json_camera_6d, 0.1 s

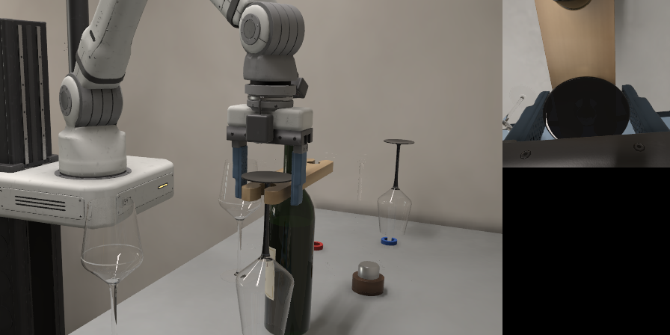R 24 35 809, -1 98 19, 91 9 -41, 74. Base. Camera 1241, 2 -98 -19
{"arm": {"position": [0.024, 0.035, 0.809], "rotation": [0.421, -0.166, 0.892, 0.907, 0.093, -0.410], "gripper": 0.074}, "base": [0.000, 0.000, 0.000]}

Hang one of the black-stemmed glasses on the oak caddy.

{"arm": {"position": [0.024, 0.046, 0.812], "rotation": [0.421, -0.168, 0.891, 0.907, 0.093, -0.411], "gripper": 0.064}, "base": [0.000, 0.000, 0.000]}
